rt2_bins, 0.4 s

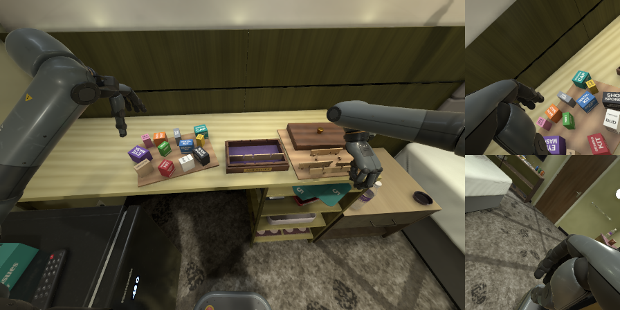R 465 -405 90, -14 -2 -99, -97 -21 14, 13, tips 17 32 124, 25 61 125, 6 62 124, -13 40 66. L 546 305 267, 0 0 -100, -100 0 0, 96, tips 17 13 122, 29 -106 123, 6 -107 125, -18 -107 121. Base. Camera 130 2 560, 69 1 -73, 2 -100 0

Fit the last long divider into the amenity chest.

0 128 128 128 128 128 128 222 128 128 128 128 128 128 128 128 128 128 128 128 128 128 128 128 128 128 0 128 128 128 128 128 128 128 128 128 128 128 128 149 128 128
